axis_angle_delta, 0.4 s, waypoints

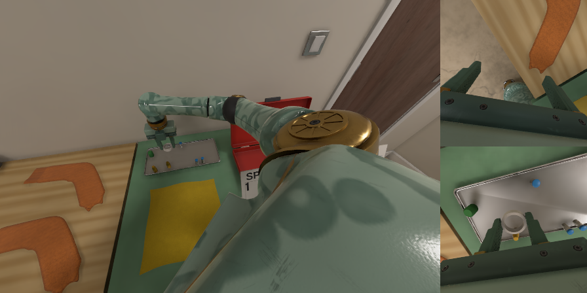R 550 -308 877, 1 -1 -100, -70 -71 0, 41. L 455 260 949, 26 0 -97, 0 -100 0, 110. Base. Head -57 48. Camera 114 -66 1359, 36 -56 -74, -84 -54 0

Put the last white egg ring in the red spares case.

right position: -15.0 -7.0 2.4; rotation: 0.17 0.99 0.01 0.7; gripper: 3.1
left position: 0.0 0.0 0.0
base: 0.0 0.0 0.0
